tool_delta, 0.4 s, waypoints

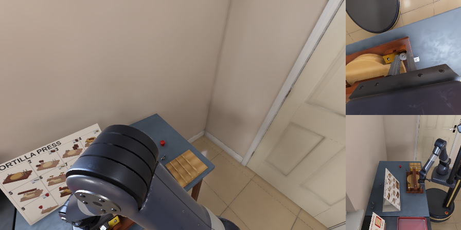R -272 673 150, 0 100 0, -79 0 -61, 20. Base. Camera 1566, 0 61 79, 100 0 0

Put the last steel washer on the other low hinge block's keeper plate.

R500500505500500500496 B500500500
